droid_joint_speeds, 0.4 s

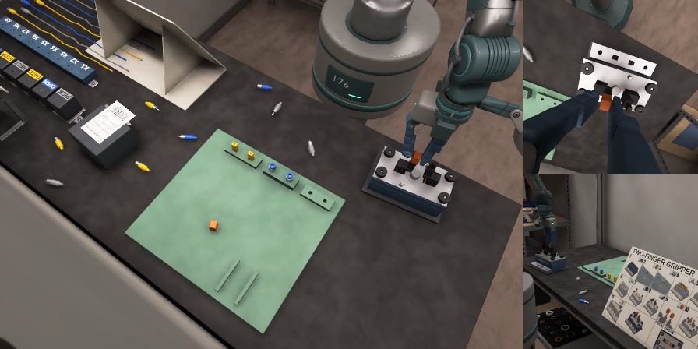R joints -35 19 121 -4 34 33, 422 263 148, 11 3 -99, -9 100 2, 20. Torso joints 220. Base. Camera 948 195 810, -41 -27 -87, -53 85 -1

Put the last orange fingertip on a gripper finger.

[0.31, -0.04, -0.18, 0.10, 0.23, -0.99, 0.70, 0.000, 0.000, 0.000, 0.000]
